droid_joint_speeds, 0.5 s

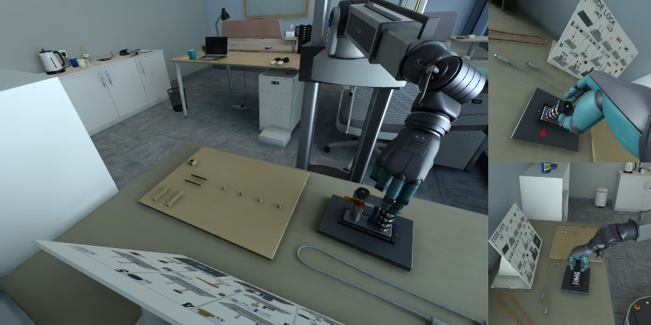R joints -21 84 118 -29 -56 48, 717 194 110, 2 -4 -100, 96 -29 3, 33, tips 15 24 122, 24 71 123, 7 71 123, -9 32 78, -19 32 70. Torso joints 690. Base. Camera 1119 88 443, -70 -40 -59, -46 89 -6

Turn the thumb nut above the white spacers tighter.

[0.34, 0.01, 0.006, 1.62, 0.14, -2.68, 0.65, 0.000, 0.000, 0.000, 0.000, 0.000, 0.000, 0.000, 0.000, 0.000, 0.000, 0.000, 0.000, 0.000, 0.000, 0.000, 0.000, 0.000, 0.000, 0.000]
